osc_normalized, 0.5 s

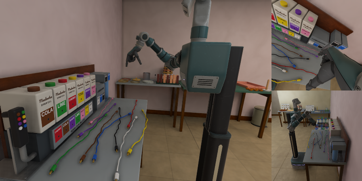R 414 -395 1218, -17 13 -98, 96 -18 -19, 72, tips 15 -12 123, 15 105 124, 6 43 74, -10 40 66, -22 39 60. Base. Camera 255 768 1290, 11 -97 -23, -99 -12 3

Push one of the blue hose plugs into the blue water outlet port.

[0.251, 0.259, -0.839, -0.123, 0.120, -0.076, -0.49, 0.000, 0.000, 0.000, 0.000, 0.000, 0.000, 0.000, 0.000, 0.000, 0.000, 0.000, 0.000, 0.000, 0.000, 0.000, 0.000, 0.000, 0.000]
